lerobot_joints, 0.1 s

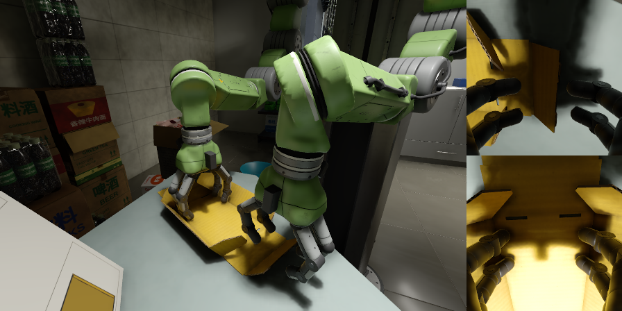R joints -19 8 32 60 137 124 -26, 520 -45 16, 0 0 -100, -100 -4 0, 75, tips 19 -45 146, 18 46 147, -18 46 147, -18 -45 146. L joints -1 -9 54 55 143 123 52, 508 165 33, 1 -10 -99, -5 99 -11, 44, tips 18 29 130, 18 -30 130, -18 -30 130, -18 38 136. Torso joints 757. Base. Camera 722 330 304, -57 -73 -38, -78 62 -2
{"right_j1.pos": -19.0, "right_j2.pos": 8.4, "right_j3.pos": 31.7, "right_j4.pos": 59.6, "right_j5.pos": 136.9, "right_j6.pos": 124.1, "right_j7.pos": -26.4, "right_grip.pos": 59, "right_thumb_x.pos": 18.5, "right_thumb_y.pos": -45.0, "right_thumb_z.pos": 146.5, "right_index_x.pos": 18.4, "right_index_y.pos": 45.5, "right_index_z.pos": 146.6, "right_middle_x.pos": -18.4, "right_middle_y.pos": 45.7, "right_middle_z.pos": 146.7, "right_ring_x.pos": -18.4, "right_ring_y.pos": -44.5, "right_ring_z.pos": 146.4, "left_j1.pos": -0.8, "left_j2.pos": -8.7, "left_j3.pos": 53.8, "left_j4.pos": 55.0, "left_j5.pos": 143.2, "left_j6.pos": 123.4, "left_j7.pos": 52.0, "left_grip.pos": 35, "left_thumb_x.pos": 17.8, "left_thumb_y.pos": 29.3, "left_thumb_z.pos": 129.9, "left_index_x.pos": 18.4, "left_index_y.pos": -30.4, "left_index_z.pos": 130.3, "left_middle_x.pos": -18.4, "left_middle_y.pos": -30.4, "left_middle_z.pos": 130.3, "left_ring_x.pos": -18.4, "left_ring_y.pos": 38.3, "left_ring_z.pos": 135.5, "t1.pos": 757.0, "forward.pos": 0.0, "left.pos": 0.0, "turn_left.pos": 0.0}

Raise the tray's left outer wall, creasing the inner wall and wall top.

{"right_j1.pos": -19.3, "right_j2.pos": 7.6, "right_j3.pos": 29.3, "right_j4.pos": 60.4, "right_j5.pos": 139.2, "right_j6.pos": 120.0, "right_j7.pos": -23.3, "right_grip.pos": 61, "right_thumb_x.pos": 18.5, "right_thumb_y.pos": -45.5, "right_thumb_z.pos": 147.0, "right_index_x.pos": 18.4, "right_index_y.pos": 47.8, "right_index_z.pos": 148.6, "right_middle_x.pos": -18.4, "right_middle_y.pos": 44.0, "right_middle_z.pos": 148.0, "right_ring_x.pos": -18.4, "right_ring_y.pos": -42.5, "right_ring_z.pos": 147.1, "left_j1.pos": 0.1, "left_j2.pos": -7.0, "left_j3.pos": 49.8, "left_j4.pos": 54.1, "left_j5.pos": 145.7, "left_j6.pos": 118.9, "left_j7.pos": 53.4, "left_grip.pos": 36, "left_thumb_x.pos": 18.7, "left_thumb_y.pos": 30.0, "left_thumb_z.pos": 130.4, "left_index_x.pos": 18.4, "left_index_y.pos": -30.7, "left_index_z.pos": 130.4, "left_middle_x.pos": -18.4, "left_middle_y.pos": -30.6, "left_middle_z.pos": 130.3, "left_ring_x.pos": -18.4, "left_ring_y.pos": 31.2, "left_ring_z.pos": 130.5, "t1.pos": 755.8, "forward.pos": 0.0, "left.pos": -0.1, "turn_left.pos": 0.0}
